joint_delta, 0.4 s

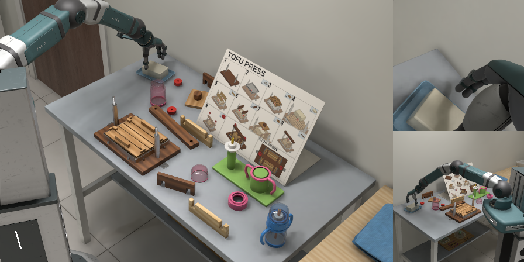R joints 49 73 56 14 0, 558 -558 863, 0 0 -100, 65 -76 0, 76, tips 15 1 124, 21 92 126, 4 93 126. Torso joints 719. Base. Camera -1354 -226 2137, 74 -20 -65, -25 -97 1

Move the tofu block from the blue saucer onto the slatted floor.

R505545467488496489t500507500i500496500m500493500 B500500500
